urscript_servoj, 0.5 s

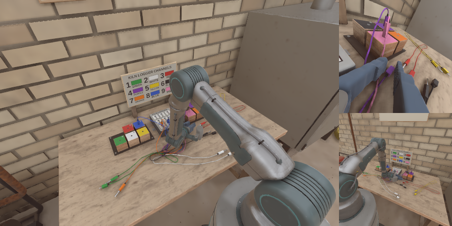R joints -2 66 106 -110 66 -14, 606 -189 27, 39 -84 -37, -88 -46 11, 22. Torso joints 283. Base. Camera 45 324 760, 66 -40 -64, -54 -84 -3
servoj([-0.0404, 1.1526, 1.8575, -1.9175, 1.1446, -0.2528])
rq_move(194)
set_torso([0.283])
set_base([0.000, 0.000, 0.0000])

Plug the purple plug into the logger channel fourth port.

servoj([-0.0406, 1.1799, 1.8376, -1.9197, 1.1466, -0.2466])
rq_move(211)
set_base([0.000, 0.000, -0.0001])
